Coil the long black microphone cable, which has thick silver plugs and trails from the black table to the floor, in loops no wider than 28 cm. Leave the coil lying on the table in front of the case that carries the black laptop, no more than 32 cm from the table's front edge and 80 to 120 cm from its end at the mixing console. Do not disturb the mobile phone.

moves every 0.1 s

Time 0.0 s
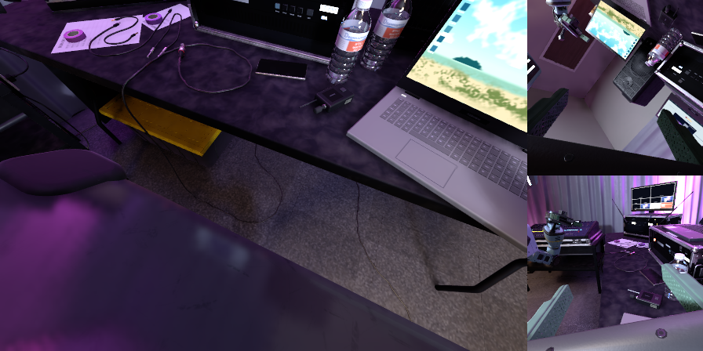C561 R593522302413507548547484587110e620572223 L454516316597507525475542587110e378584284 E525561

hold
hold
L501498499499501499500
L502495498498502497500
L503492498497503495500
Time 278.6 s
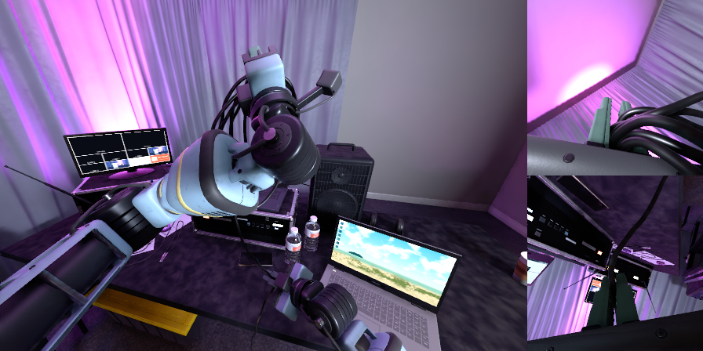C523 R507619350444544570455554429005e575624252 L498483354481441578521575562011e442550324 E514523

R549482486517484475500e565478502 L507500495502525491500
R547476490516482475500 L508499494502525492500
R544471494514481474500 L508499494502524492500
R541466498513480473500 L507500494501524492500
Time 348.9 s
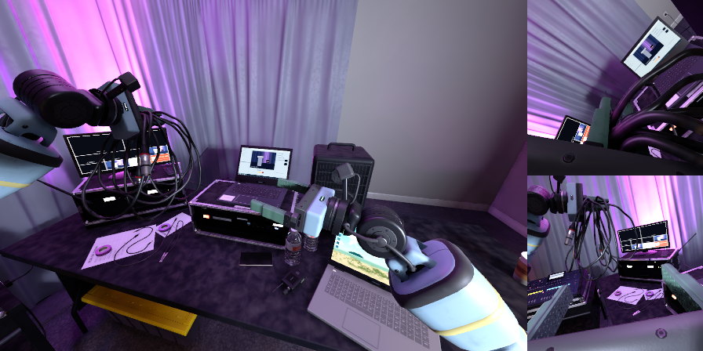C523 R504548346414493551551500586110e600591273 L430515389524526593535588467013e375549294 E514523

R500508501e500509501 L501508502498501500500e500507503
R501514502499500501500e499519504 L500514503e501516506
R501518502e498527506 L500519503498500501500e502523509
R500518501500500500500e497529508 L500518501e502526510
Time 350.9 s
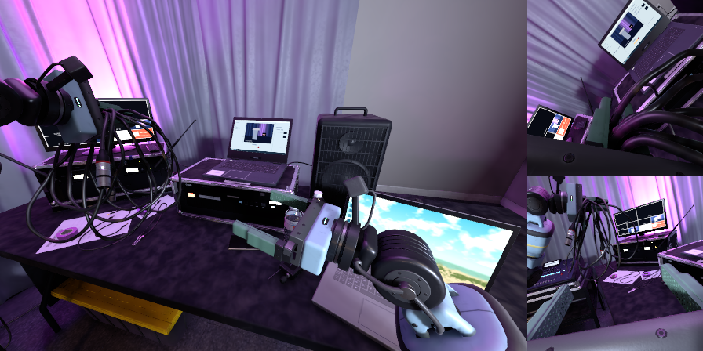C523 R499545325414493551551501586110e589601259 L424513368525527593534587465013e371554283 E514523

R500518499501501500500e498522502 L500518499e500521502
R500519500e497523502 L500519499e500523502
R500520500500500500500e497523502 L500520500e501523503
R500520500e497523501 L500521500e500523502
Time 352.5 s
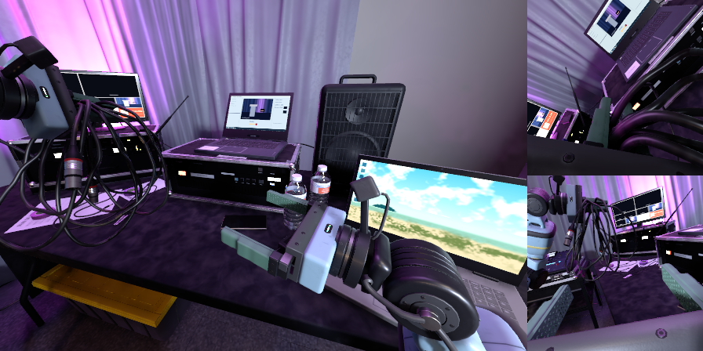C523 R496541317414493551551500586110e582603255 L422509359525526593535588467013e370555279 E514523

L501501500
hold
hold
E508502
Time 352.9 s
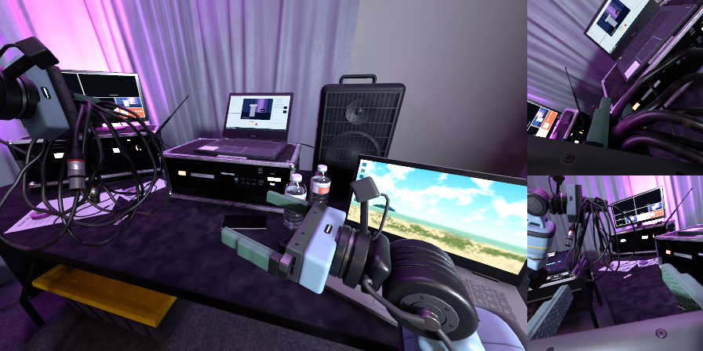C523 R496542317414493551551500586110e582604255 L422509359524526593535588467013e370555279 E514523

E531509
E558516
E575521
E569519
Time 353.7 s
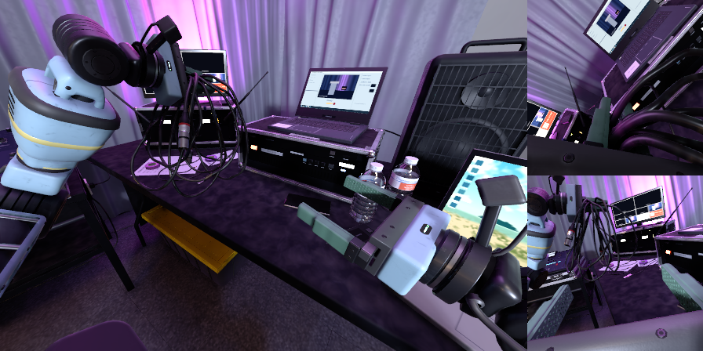C528 R526540314437493577577500563110e585602226 L471507379555526580521587457013e395553322 E534528

hold
hold
hold
L500511501493500505500
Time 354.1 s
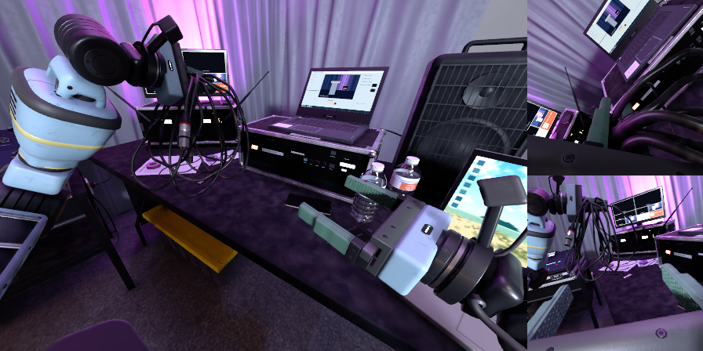C528 R526540314437493577578500563110e585602226 L471507379555527579521587456013e395553322 E534528

L500522502488500509500
L500526502486500510500
L499526501485499511500
L499525500485499511500
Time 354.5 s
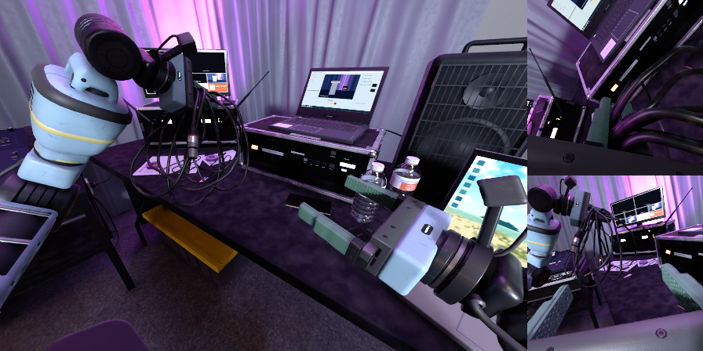C528 R526540314437493577578500563110e585602226 L471519380548551572509579439013e399551324 E534528

L499525500485499510500
L499525500485499510500
L499525500485500511500
L499525500486500511500
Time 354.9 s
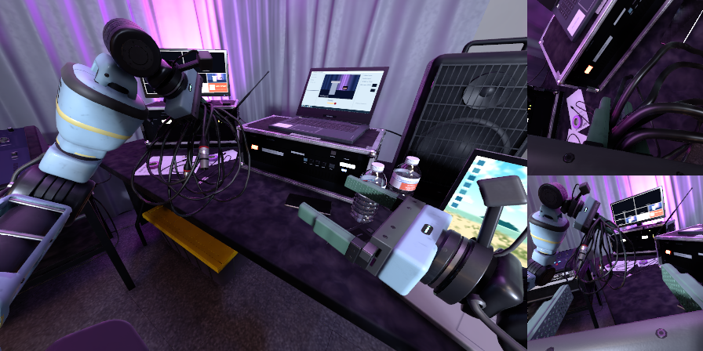C528 R526540314437493577578500563110e585602226 L470530380538571559498565424013e404550327 E534528

L499523500487499510500e508496504
L499513500491499506500
L499503499
hold
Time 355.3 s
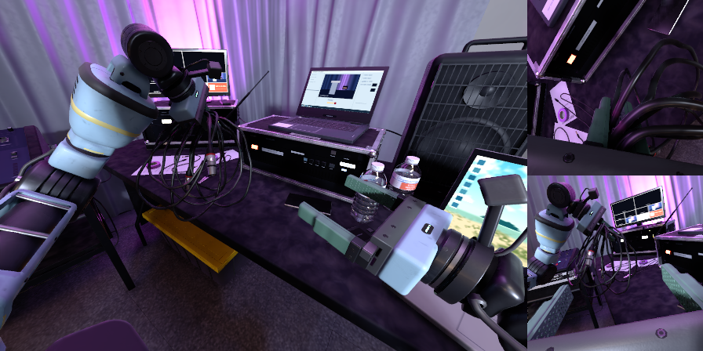C528 R526540314437493577578500563110e585602226 L470534380532579553495557418013e406548328 E534528

hold
hold
hold
L500501499
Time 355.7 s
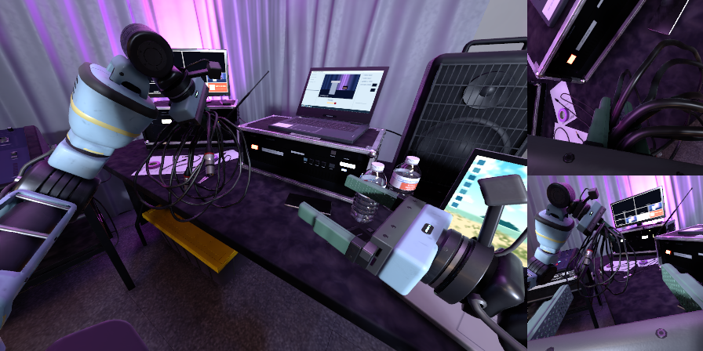C528 R526540314437493577578500563110e585602226 L470534380532579553495557418013e406549328 E534528

hold
L500500500
hold
hold
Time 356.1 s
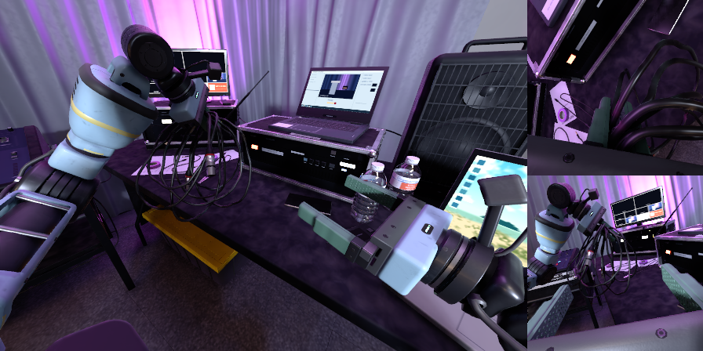C528 R526540314437493577578500563110e585602226 L470535380532579553495557418013e406549328 E534528

hold
hold
hold
hold
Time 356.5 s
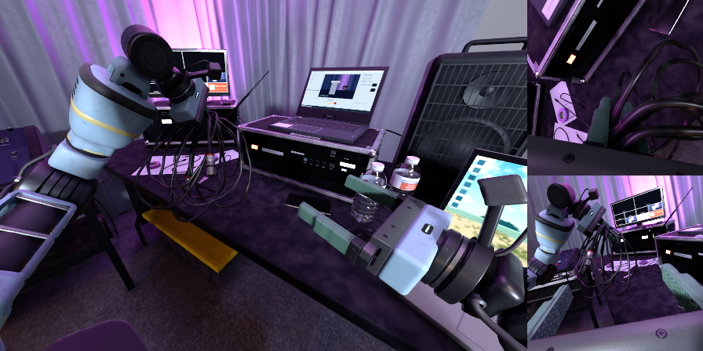C528 R526540314437493577578500563110e585602226 L470535380532579553495557418013e406549328 E534528

hold
hold
hold
hold
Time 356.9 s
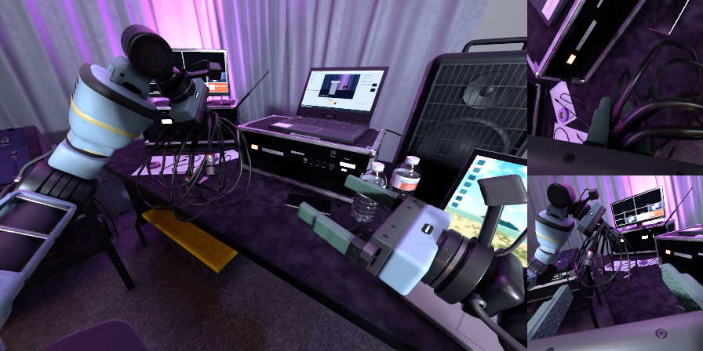C528 R526540314437493577578500563110e585602226 L470535380532579553495557418013e406549328 E534528

hold
hold
hold
L486503483496506503500e481496491
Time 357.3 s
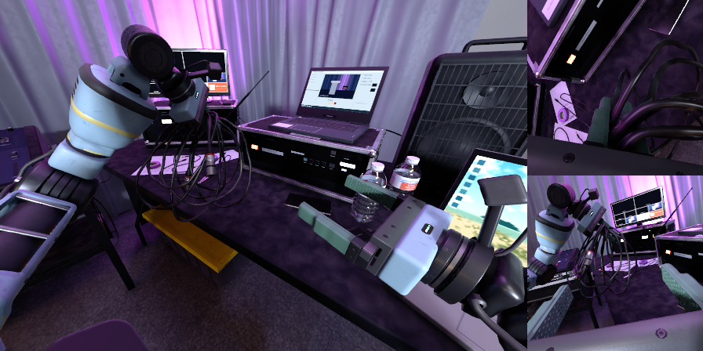C528 R526540314437493577578500563110e585602226 L469535379533579552494556418013e406549328 E534528

L473506467493511505500e463493481
L466506461492512505500e462494478
L468508462492512506500
L471512465493512506500
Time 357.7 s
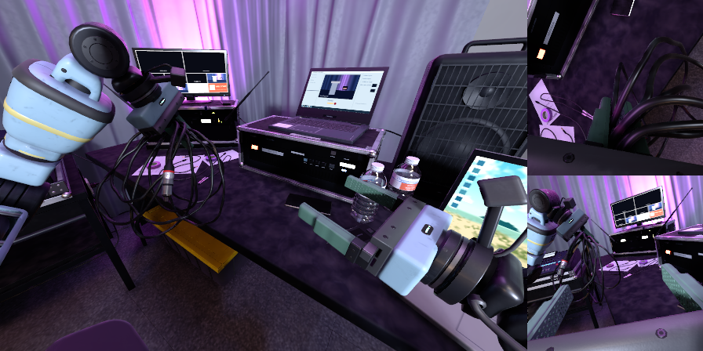C528 R526540314437493577578500563110e585602226 L456539363534586538475548416013e390547319 E534528

L473517469493511505500
L479528477494508504500
L486538486496505503500
L494540496498503503500
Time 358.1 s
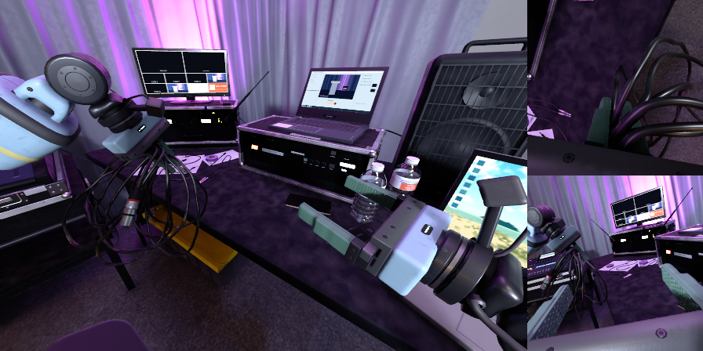C528 R526540314437493577577500563110e585602226 L448552355534589530465541416013e375542304 E534529

L502534505
L512525519499501500500
L521518531
L525515536500500499500
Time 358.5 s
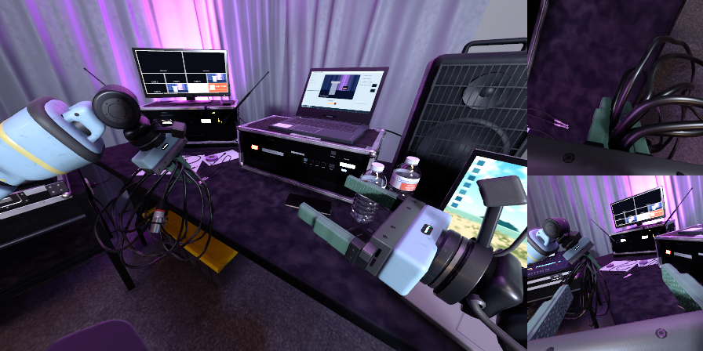C528 R526540314437493577578500563110e585602226 L454563365535589529464541416013e377545307 E534528

L526514537501500499500
L525513536502499499500
L526514537
L526514537501498499500e533514522
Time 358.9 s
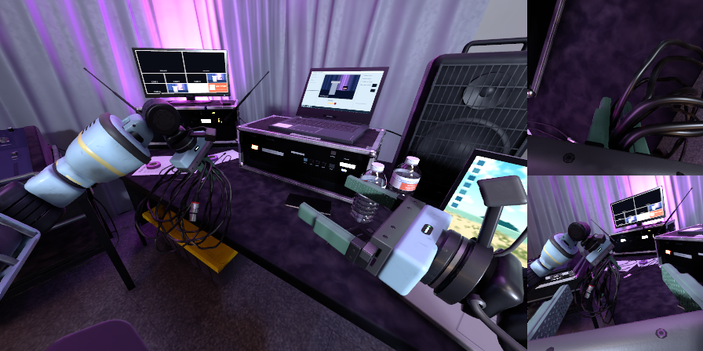C528 R526540314437493577578500563110e585602226 L466570381536588531466543416013e392555319 E534528

L526513536502498499500
L524512534502498499500
L521512531
L519512527502499499500
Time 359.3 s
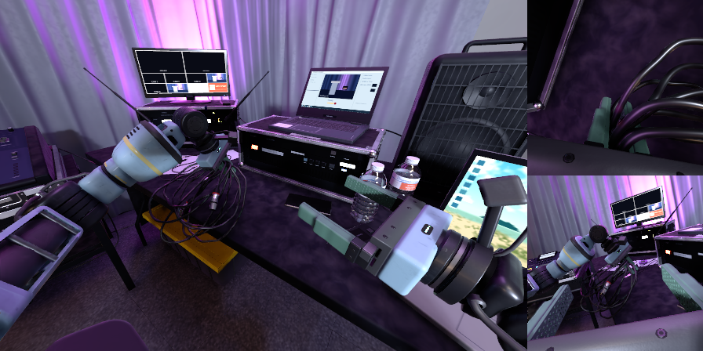C528 R526540314437493577578500563110e585602226 L476576396536587533468544416012e406560327 E534528

L517511524502498499500
L516511523
L516511524502499499500
L516511524502499499500
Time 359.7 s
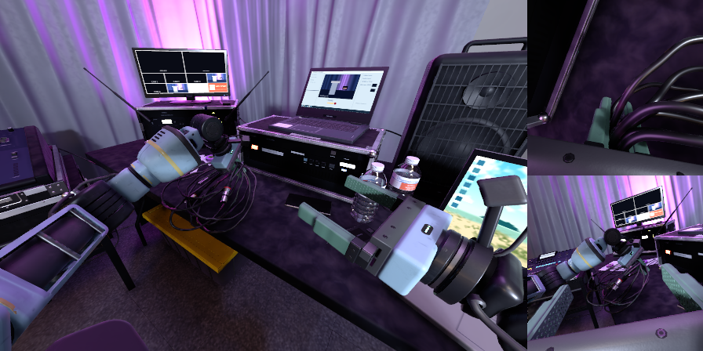C528 R526540314437493577578500563110e585602226 L483581406537586534470546416012e417562331 E534528

L515511523502498499500
L516512523
L515511521
L509506513
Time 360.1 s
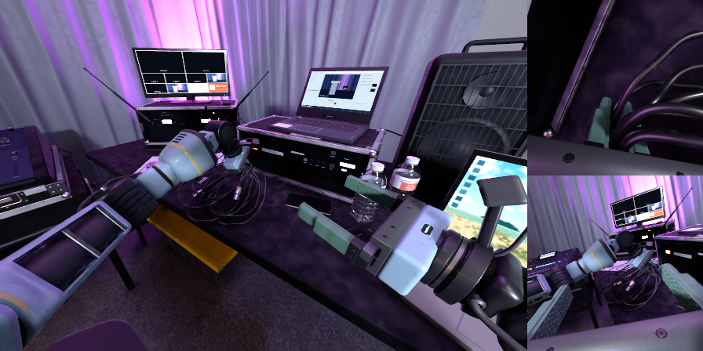C528 R526540314437493577578500563110e585602226 L489586415537586535471547416012e429561333 E534528

L503501504501499499500
hold
L499500500502499500500
hold
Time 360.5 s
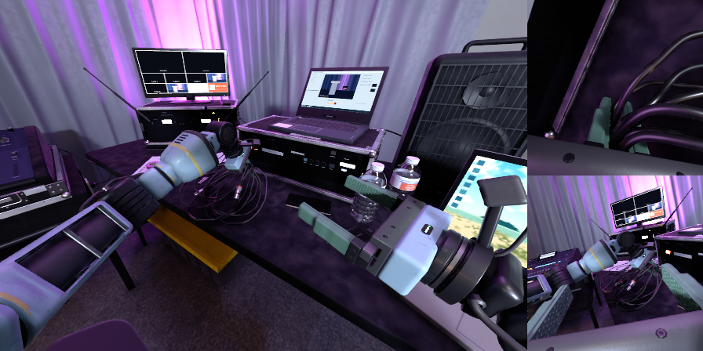C528 R526540314437493577578500563110e585602226 L489587416537585537472548417012e430561333 E534528

L500499500
L500499501501500499500
hold
hold
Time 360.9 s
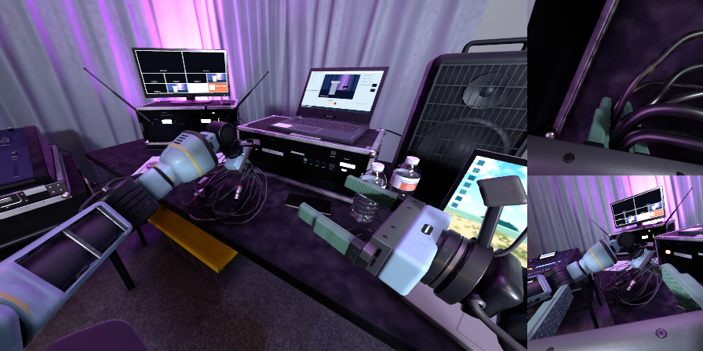C528 R526540314437493577578500563110e585602226 L489586416537585537472548417012e430562333 E534528

L500499500501499500500
hold
hold
hold
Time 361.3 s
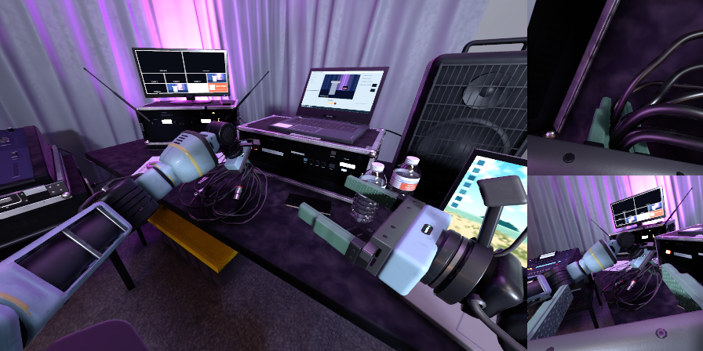C528 R526540314437493577578500563110e585602226 L489586416537585538473549417012e429562333 E534528

hold
hold
hold
hold
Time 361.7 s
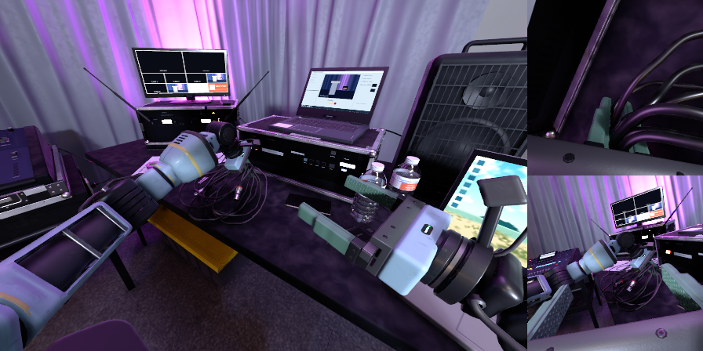C528 R526540314437493577578500563110e585602226 L489586416537585538473549417012e429562333 E534528

L505504510501499499500
L510509520502498499500
L512511524502497499500
L510511523
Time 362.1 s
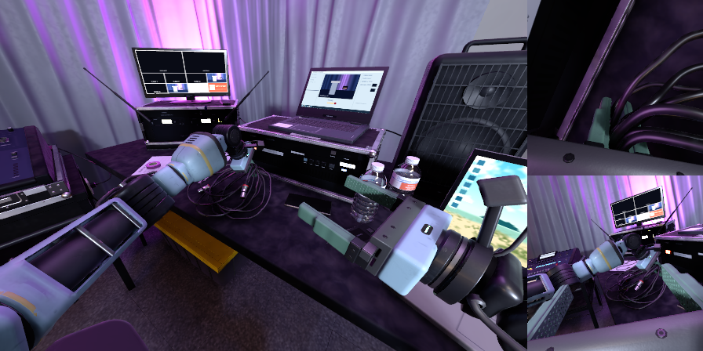C528 R526540314437493577578500563110e585602226 L493590424537584539475550417012e438560334 E534528

L508511518502498500500
L507511514
L503507508501499500500
L501502503
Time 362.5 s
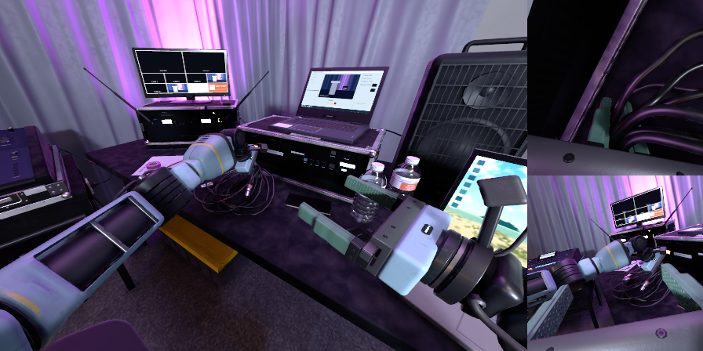C528 R526540314437493577578500563110e585602226 L495594428537584540476550417012e449555334 E534528

hold
hold
hold
hold
hold
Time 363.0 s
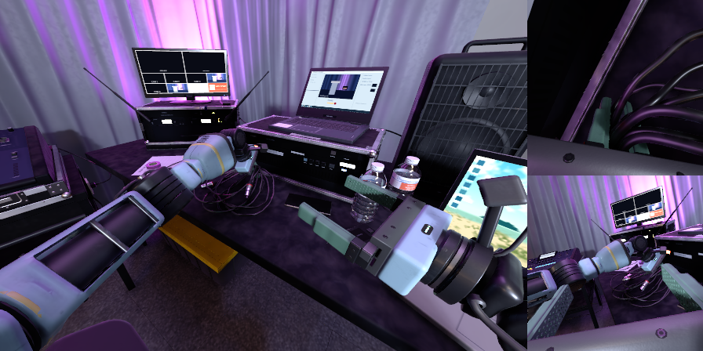C528 R526540314437493577578500563110e585602226 L495594428537584540476550417012e450555334 E534528

L500500502
hold
hold
hold
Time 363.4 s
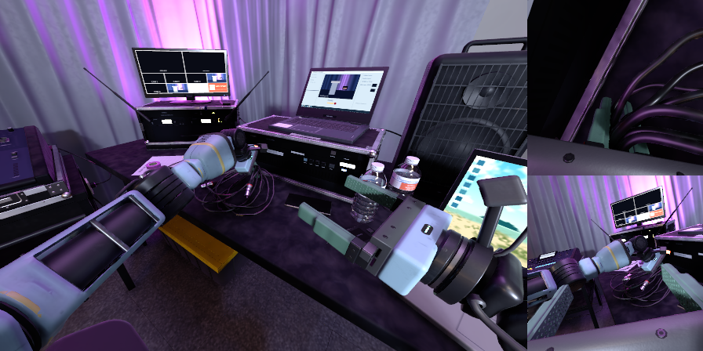C528 R526540314437493577578500563110e585602226 L495594429537584540476550417012e450555334 E534528

L500499500500500500510
L499499499500500500513
L499500499
L498501499501500500508
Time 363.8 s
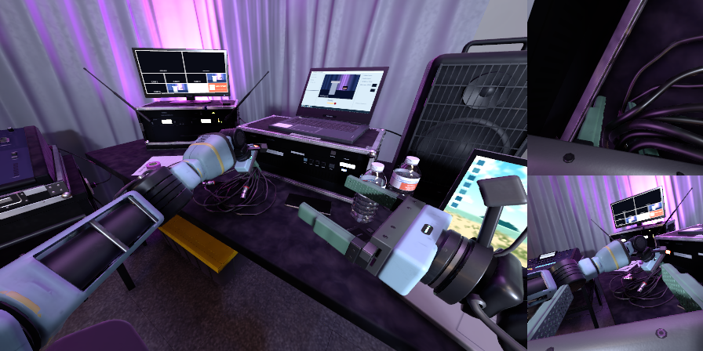C528 R526540314437493577578500563110e585602226 L495594428537584540476550417025e449555334 E534528

L498499499
hold
hold
L500500499
